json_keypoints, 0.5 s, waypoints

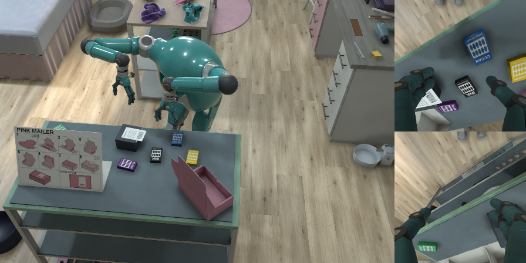R 381 -161 976, 17 0 -99, 0 100 0, 101, tips 0 -60 145, 12 59 147, -12 58 147. L 390 157 977, 19 -1 -98, 0 100 -1, 89, tips 0 54 146, 12 -52 147, -12 -52 147. Base. Camera 1484 1142 2467, -56 -40 -73, -59 81 0
{"right": {"points": [360.5, -160.9, 1094.1, 380.9, -221.9, 976.0, 380.9, -100.5, 975.7], "thumb": [0.0, -60.2, 145.3], "index": [11.5, 58.6, 146.6], "middle": [-11.5, 58.1, 147.0]}, "left": {"points": [367.9, 158.8, 1094.6, 390.0, 211.8, 976.0, 390.3, 102.8, 977.4], "thumb": [0.0, 53.8, 145.7], "index": [11.5, -52.3, 147.0], "middle": [-11.5, -52.3, 146.9]}, "base": [0.0, 0.0, 0.000]}

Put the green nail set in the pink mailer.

{"right": {"points": [360.8, -161.0, 1094.0, 381.2, -222.3, 975.9, 381.0, -100.2, 975.6], "thumb": [0.0, -60.3, 145.3], "index": [11.5, 59.0, 146.5], "middle": [-11.5, 58.0, 146.8]}, "left": {"points": [368.1, 158.6, 1094.5, 390.2, 211.9, 975.9, 390.4, 102.4, 977.3], "thumb": [0.0, 54.0, 145.7], "index": [11.5, -52.7, 147.0], "middle": [-11.5, -52.6, 146.9]}, "base": [15.5, -22.3, 0.004]}
